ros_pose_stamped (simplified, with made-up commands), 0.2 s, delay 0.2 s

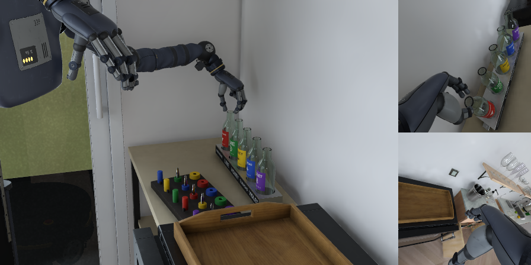R 457 -254 565, 0 0 -100, 100 0 0, 96, tips 15 -12 123, 21 106 124, 4 106 125, -13 107 122, -28 104 102. L 384 722 189, 0 0 -100, -100 1 0, 27, tips 15 -26 124, 24 -67 126, 6 -67 126, -10 -43 56, -22 -41 51. Base. Camera 939 -1048 819, -33 87 -36, 93 36 0
right_pose: {position: {x: 0.4565, y: -0.2543, z: 0.5654}, orientation: {x: -0.707, y: -0.707, z: 0.000, w: 0.000}}
right_gripper: {position: 0.0960}
right_thumb: {thumb_x: 0.0149, thumb_y: -0.0120, thumb_z: 0.1231}
right_index: {index_x: 0.0211, index_y: 0.1056, index_z: 0.1242}
right_middle: {middle_x: 0.0040, middle_y: 0.1063, middle_z: 0.1253}
right_ring: {ring_x: -0.0125, ring_y: 0.1067, ring_z: 0.1216}
right_little: {little_x: -0.0281, little_y: 0.1043, little_z: 0.1022}
left_pose: {position: {x: 0.3840, y: 0.7223, z: 0.1888}, orientation: {x: -0.704, y: 0.710, z: 0.001, w: 0.002}}
left_gripper: {position: 0.0267}
left_thumb: {thumb_x: 0.0148, thumb_y: -0.0256, thumb_z: 0.1244}
left_index: {index_x: 0.0239, index_y: -0.0673, index_z: 0.1257}
left_middle: {middle_x: 0.0059, middle_y: -0.0672, middle_z: 0.1256}
left_ring: {ring_x: -0.0101, ring_y: -0.0432, ring_z: 0.0558}
left_little: {little_x: -0.0218, little_y: -0.0415, little_z: 0.0508}
base: {forward: 0.0000, left: 0.0000, turn_left: 0.000}

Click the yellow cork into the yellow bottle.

right_pose: {position: {x: 0.4560, y: -0.2554, z: 0.5654}, orientation: {x: -0.707, y: -0.707, z: 0.000, w: 0.000}}
left_pose: {position: {x: 0.3741, y: 0.6701, z: 0.2037}, orientation: {x: -0.719, y: 0.695, z: 0.002, w: -0.001}}
left_gripper: {position: 0.0479}
left_thumb: {thumb_x: 0.0149, thumb_y: -0.0154, thumb_z: 0.1244}
left_index: {index_x: 0.0239, index_y: -0.0776, index_z: 0.1257}
left_middle: {middle_x: 0.0059, middle_y: -0.0775, middle_z: 0.1257}
left_ring: {ring_x: -0.0100, ring_y: -0.0413, ring_z: 0.0629}
left_little: {little_x: -0.0209, little_y: -0.0395, little_z: 0.0572}
